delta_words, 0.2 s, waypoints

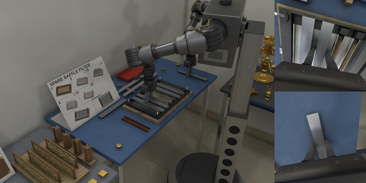R 371 1084 1920, 0 100 0, 60 0 80, 29. L 61 1060 1557, 0 100 0, 62 0 79, 35. Base. Camera 1949, -1 54 84, 100 1 0

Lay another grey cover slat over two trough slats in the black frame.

R up 10 close 29 L up 11 tipaway 0 open 9 B500500500
